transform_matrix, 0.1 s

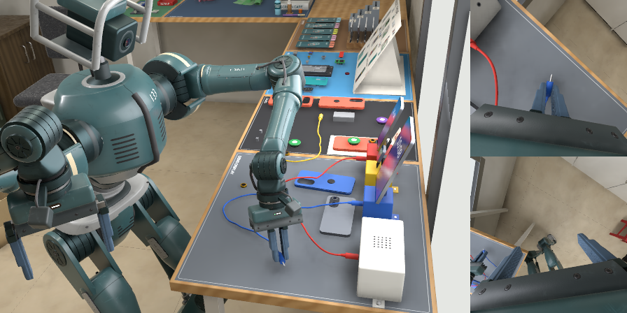R 375 -420 314, 0 -1 -100, -50 -86 1, 110. L 494 4 35, 22 -21 -95, -68 -74 0, 12. Base. Camera 936 -747 818, -50 69 -51, 83 55 -7
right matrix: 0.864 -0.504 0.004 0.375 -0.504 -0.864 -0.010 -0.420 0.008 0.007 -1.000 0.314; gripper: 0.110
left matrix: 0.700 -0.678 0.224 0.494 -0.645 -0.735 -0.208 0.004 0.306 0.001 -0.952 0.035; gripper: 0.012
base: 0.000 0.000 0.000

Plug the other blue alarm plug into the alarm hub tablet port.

right matrix: 0.864 -0.503 0.004 0.374 -0.503 -0.864 -0.010 -0.420 0.009 0.007 -1.000 0.314
left matrix: 0.807 -0.531 0.260 0.502 -0.505 -0.848 -0.163 0.018 0.307 0.000 -0.952 0.061; gripper: 0.000
